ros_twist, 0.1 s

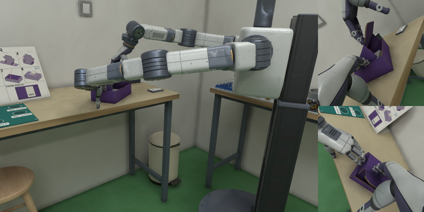R 661 63 967, -20 -2 -98, 98 8 -20, 96, tips 16 -12 123, 21 106 124, 4 106 125, -12 107 121, -28 105 102. L 722 167 865, 15 -44 -89, -25 85 -46, 96, tips 15 12 123, 21 -109 123, 4 -111 124, -13 -107 122, -28 -103 103. Camera 98 1114 1186, 31 -90 -31, -94 -34 3

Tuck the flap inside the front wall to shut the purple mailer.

right_twist: {linear: {x: 0.088, y: 0.006, z: -0.096}, angular: {x: -0.03, y: 0.25, z: -0.01}}
right_gripper: {position: 0.096}
right_thumb: {thumb_x: 0.000, thumb_y: 0.000, thumb_z: 0.000}
right_index: {index_x: 0.000, index_y: 0.000, index_z: 0.000}
right_middle: {middle_x: 0.000, middle_y: 0.000, middle_z: 0.000}
right_ring: {ring_x: 0.000, ring_y: 0.000, ring_z: 0.000}
right_little: {little_x: 0.000, little_y: 0.000, little_z: 0.000}
left_twist: {linear: {x: 0.000, y: 0.000, z: 0.000}, angular: {x: 0.00, y: 0.00, z: 0.00}}
left_gripper: {position: 0.091}
left_thumb: {thumb_x: 0.000, thumb_y: 0.000, thumb_z: 0.000}
left_index: {index_x: 0.000, index_y: 0.000, index_z: 0.000}
left_middle: {middle_x: -0.001, middle_y: 0.009, middle_z: -0.003}
left_ring: {ring_x: 0.000, ring_y: 0.000, ring_z: 0.000}
left_little: {little_x: 0.000, little_y: 0.000, little_z: 0.000}
